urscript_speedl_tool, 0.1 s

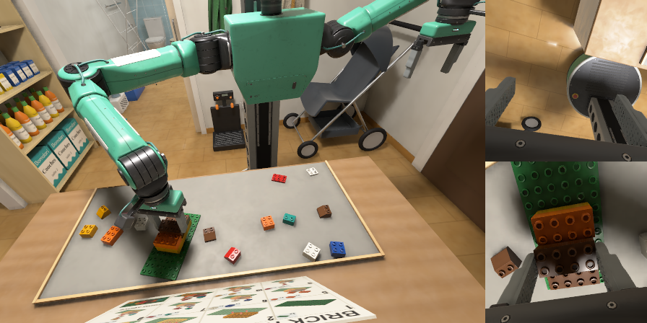R -224 498 339, 1 100 -1, -98 1 18, 62. L 517 248 656, 0 100 0, -99 0 -17, 110. Base. Camera 567, -4 65 76, 100 7 0

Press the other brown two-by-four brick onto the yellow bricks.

speedl(in_tool([-0.019, -0.008, 0.063, 0.00, 0.00, 0.00]), a=5) # right
rq_move(138) # right
speedl(in_tool([-0.005, -0.004, 0.000, 0.00, 0.00, 0.00]), a=5) # left
rq_move(0) # left
set_base([0.000, 0.000, 0.00])
